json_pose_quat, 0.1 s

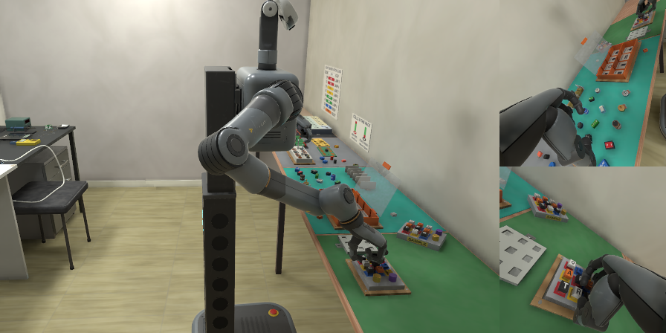R 282 -397 44, -2 -1 -100, 97 -26 -2, 9, tips 17 28 108, 26 64 109, 6 44 73, -13 40 66. L 301 398 171, 1 0 -100, -79 61 -1, 27, tips 17 -17 107, 27 -76 109, 6 -44 75, -13 -40 67. Base. Camera -184 -1232 644, 14 93 -34, 99 -14 2
{"right": {"position": [0.282, -0.397, 0.044], "rotation": [0.002, -0.793, -0.610, 0.011], "gripper": 0.009, "thumb": [0.017, 0.028, 0.108], "index": [0.026, 0.064, 0.109], "middle": [0.006, 0.044, 0.073], "ring": [-0.013, 0.040, 0.066]}, "left": {"position": [0.301, 0.398, 0.171], "rotation": [0.004, -0.442, 0.897, -0.002], "gripper": 0.027, "thumb": [0.017, -0.017, 0.107], "index": [0.027, -0.076, 0.109], "middle": [0.006, -0.044, 0.075], "ring": [-0.013, -0.040, 0.067]}, "base": [0.000, 0.000, 0.000]}

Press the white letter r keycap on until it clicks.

{"right": {"position": [0.259, -0.394, 0.046], "rotation": [0.030, -0.791, -0.609, 0.042], "gripper": 0.010, "index": [0.026, 0.065, 0.109], "middle": [0.006, 0.044, 0.074]}, "left": {"thumb": [0.017, -0.016, 0.107], "ring": [-0.013, -0.040, 0.066]}}
